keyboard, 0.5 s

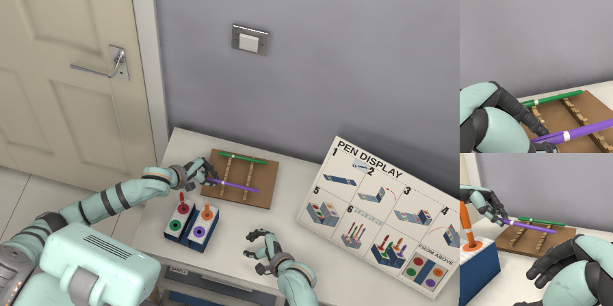R 102 1590 556, -68 71 18, 26 0 97, 27, tips 12 19 105, 18 59 105, 3 59 105. L 11 1604 751, 68 71 -15, -22 0 -98, 2, tips 13 -26 105, 14 -46 105, 6 -37 57. Base. Camera 1678, 3 89 46, 100 -3 0

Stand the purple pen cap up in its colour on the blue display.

R> x1 L> a8 r89 s51 i21 e18 j14 x2
